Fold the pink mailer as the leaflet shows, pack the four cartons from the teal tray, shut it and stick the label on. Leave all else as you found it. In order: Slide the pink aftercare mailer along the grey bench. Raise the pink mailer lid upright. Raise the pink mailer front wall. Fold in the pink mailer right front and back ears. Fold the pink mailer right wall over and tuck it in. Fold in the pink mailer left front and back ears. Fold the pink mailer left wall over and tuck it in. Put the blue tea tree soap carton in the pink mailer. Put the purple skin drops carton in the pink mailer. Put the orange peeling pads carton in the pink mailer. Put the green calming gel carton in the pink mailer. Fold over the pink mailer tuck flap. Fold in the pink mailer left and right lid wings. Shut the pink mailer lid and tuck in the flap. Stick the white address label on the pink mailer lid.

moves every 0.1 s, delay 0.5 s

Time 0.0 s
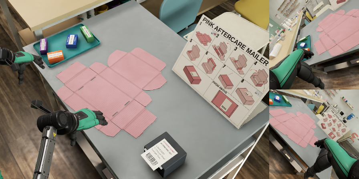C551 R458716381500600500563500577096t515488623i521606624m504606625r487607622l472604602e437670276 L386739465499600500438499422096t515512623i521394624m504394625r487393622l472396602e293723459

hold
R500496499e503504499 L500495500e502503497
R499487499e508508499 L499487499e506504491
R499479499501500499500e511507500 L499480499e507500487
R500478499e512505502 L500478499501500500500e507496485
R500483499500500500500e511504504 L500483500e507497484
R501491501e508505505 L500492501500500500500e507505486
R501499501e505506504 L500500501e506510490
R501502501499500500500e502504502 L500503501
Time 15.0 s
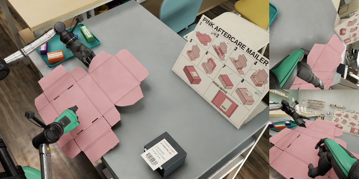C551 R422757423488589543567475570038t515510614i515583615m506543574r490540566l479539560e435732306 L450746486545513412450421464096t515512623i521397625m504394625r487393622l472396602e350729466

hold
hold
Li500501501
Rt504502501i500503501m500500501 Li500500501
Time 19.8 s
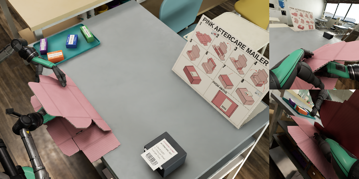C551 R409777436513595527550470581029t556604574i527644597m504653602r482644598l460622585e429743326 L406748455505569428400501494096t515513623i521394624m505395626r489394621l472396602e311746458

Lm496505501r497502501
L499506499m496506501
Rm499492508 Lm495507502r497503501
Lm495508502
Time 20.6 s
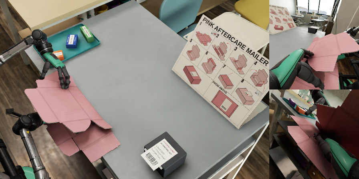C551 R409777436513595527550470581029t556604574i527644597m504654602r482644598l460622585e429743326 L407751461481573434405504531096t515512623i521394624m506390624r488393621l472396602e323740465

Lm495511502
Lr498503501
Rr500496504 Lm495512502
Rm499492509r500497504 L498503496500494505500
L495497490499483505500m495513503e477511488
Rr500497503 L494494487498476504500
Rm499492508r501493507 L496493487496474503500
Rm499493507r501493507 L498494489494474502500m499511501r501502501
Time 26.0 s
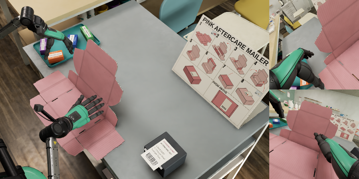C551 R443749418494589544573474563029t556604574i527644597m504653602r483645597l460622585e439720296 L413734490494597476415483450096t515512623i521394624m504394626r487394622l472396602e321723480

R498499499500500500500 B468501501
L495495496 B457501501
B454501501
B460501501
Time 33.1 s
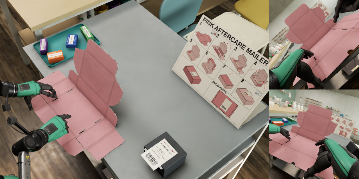C551 R424750405494590544573474563072t515488623i515606624m506543574r490540567l479539560e421720283 L398763446523597511413526458096t515513623i521394624m504394626r487394622l472396602e284739451

L525483497487507529500
L526483497487507530500
L525485497487507530500e571466496
L524486496487507529500e563455496
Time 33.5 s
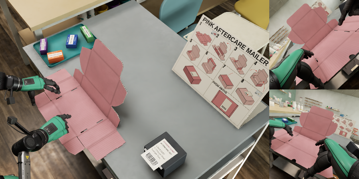C551 R423749405494590544573474563072t515488623i515606624m506543574r490540567l479539560e421720283 L401755447514599507410516459096t515512623i521394624m504394626r487394622l472396602e297738455

L521488497489506526500e553451494
L519489499490505523500e546451488
L515492499492503518500e537459485
L508495500496501509500e519478490
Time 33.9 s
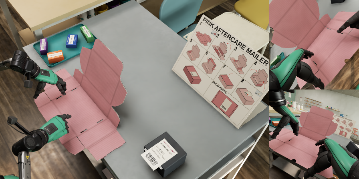C551 R424750405494590544573474563072t515488623i515606624m506543574r490540567l479539560e421720283 L408750445476597491409474467096t515512623i521394624m504394626r487394622l472396602e322731455

Le504494498
hold
hold
hold
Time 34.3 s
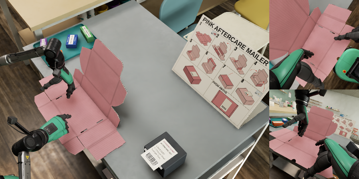C551 R424750405494590544573474563072t515488623i515606624m506543574r490540567l479539560e421720283 L416744444439576479426435483096t515512623i521394624m504394626r487394622l472396602e346711452

L500500500
L499500499
hold
hold
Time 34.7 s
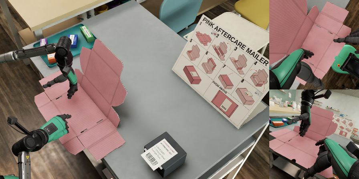C551 R423749405494589544573474563072t515488623i515606624m506543574r490540567l479539560e421720283 L418742444432570477431429486096t515512623i521394624m504394626r487394622l472396602e351705449

hold
hold
hold
hold
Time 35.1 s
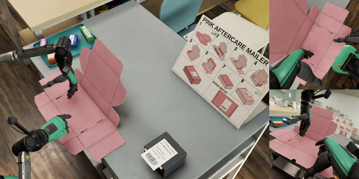C551 R424750405494589544573474563072t515488623i515606624m506543574r490540567l479539560e421720283 L418742443433570477431429486096t515512623i521394624m504394626r487394622l472396602e351705450

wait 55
R489516510509505497500t500503501i500491502 L503508498
R479532520517509494500t500508501i500486502 L506517496500499500500e502499498
R476535521516508495500t500511501i500484497 L506521495e502497498
R481531519510506496500t500512500i500488492 L506519497e502497498
R488527518505503498500t499510497i500489485 L504518497e501501498
R495522517t500510491i500495491 L501517499e499505498
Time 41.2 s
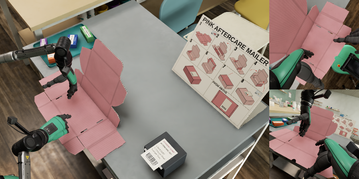C551 R424750406495589546574472562072t515488623i515605624m506543574r490540567l479539560e419724284 L418742444433570477431429486096t515512623i521394624m504394626r487394622l472396602e351706449

R508511517t500512483i500497492 L500515500
R516502516t501511492i500497499r500500499 L500515500500499500500
R513500510t500512501i502487493m500500498r500500497l500500498 L498514500m500495499r500497499
Rt500499499i501499498m500501500r501500500l501500500 L497513500m500493499r501494499
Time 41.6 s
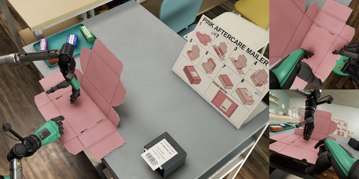C551 R415763414505579561576457548050t515500624i515586621m506543574r490540567l479539560e408738288 L420750442433570477431429485096t515512623i521394624m504394626r487394622l472396602e352704448

R502500501500501500500t500502496i501498498m500500499r500501500l501500500 Li500495498m500491498r501493498
Rt500496493i499506501m500500501r500500501l500500501 Lm500490498r501491498
Rt500498496 Li501493497m500488498r501490497
Li501492497m500488498r501489497
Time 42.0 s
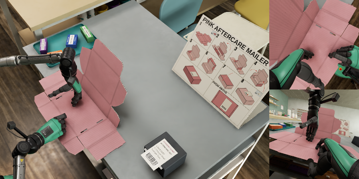C551 R418768422506578562576456547029t516516612i516578610m506543574r490540566l479539560e406742295 L422755442435572477429431484096t515512623i521398625m504400626r487398623l472396602e352706448

Rt500499499 Lm500487498r501488497
R502501502 Li501492498m499486498r501487497
R503501502 Lm499485498r501486496
R503501502 Li501492497m499485498r501486496
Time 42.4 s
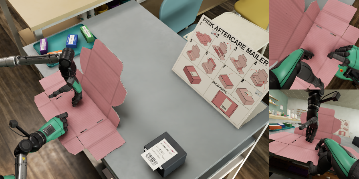C551 R418768422507578562577456547028t516517608i516576607m506544574r490540566l479539560e406742296 L422755442436573477428432484096t515512623i521398625m504399626r487399623l472396602e352706448

Lm499484497r501485495
Li501492496m499483497
Li500495498r501484494
R502494502499500502500 Li500497500m499482497r501483494
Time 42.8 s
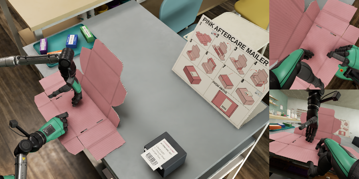C551 R418768422507578562577456547030t516516607i516578607m506544574r490540566l478539560e406742296 L422755442436573478428432483096t515512623i521397625m504398625r487397623l472396602e352706448

R503482503498500504500 Li500500501m499481497r501483494
R507474505497499506500e518488507 Li500501501r501483494
R511472508496499507500e522486512 Li500499499m499480496r501482494
R515475512495500507500t501501499 Li500500499m498479496r501482493
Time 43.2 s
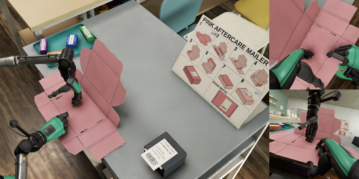C551 R419768422507578562577456547030t516516607i516578607m506544574r490540566l478539560e406742296 L421755442436573478429432483096t515512623i521395624m504397625r487397623l472396602e352706448

R519479515496500506500t501502499 Li500499499r501481493
R522484517497499506500 Li500496499m498478495
R526491518497500505500t502502498 Lm498478495r501480492
R527498520497500504500t502503498 Lm498477495
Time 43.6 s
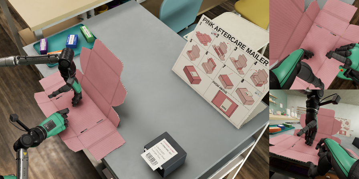C551 R420759424501580559580463548032t515514608i516578607m506544574r490540566l478539560e412739299 L421754441436573478429432483096t515512623i521396625m504397625r488396622l472396602e352706448

R527506520497500504500 Lr501480492
R522508516498500503500 Lm498477494r501480492
R513507508 Lm498476494
Rt498500499 Lr501480491
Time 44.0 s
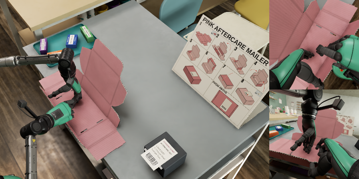C551 R428752430494583556582472550031t516514608i516578607m506544574r490540566l478539560e418735307 L421754441436573478429432483096t515512623i521397625m504396625r488395622l472396602e352706448

Rt497500500
R500504497t497499500e501498495
R491501491500501498500e499500488 Lm498476493
R488500488501501497500t496499500 L497516502498500499500m498475493
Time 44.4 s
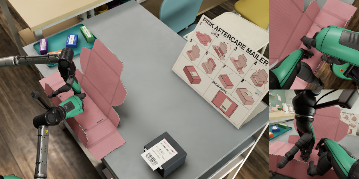C551 R435752435491584554583476551029t518517606i516578607m506544574r490540566l478539560e420733313 L421754441436573478429432483096t515512623i521396625m504396625r488394622l472396602e352706448

R492502491 L492519501501500490500
R496504495500500499500 L488521501502500483500
R497504497 L486522500502500480500
R497504497t498500499 L486522500502500482500r499489495
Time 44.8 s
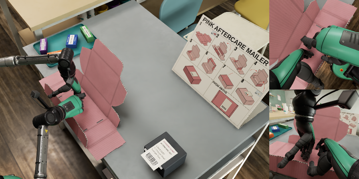C551 R433752434492584554583475550030t518516607i516578607m506544574r490540566l478539560e420733311 L421754441436573478429432483096t515512623i521396625m504396626r488393621l472396602e352706448

R500503498500499500500 L491518500500500492500m499475493r499507504
L496515501498500501500r499513506
L500514502r500515506
Lm500482495r500510504
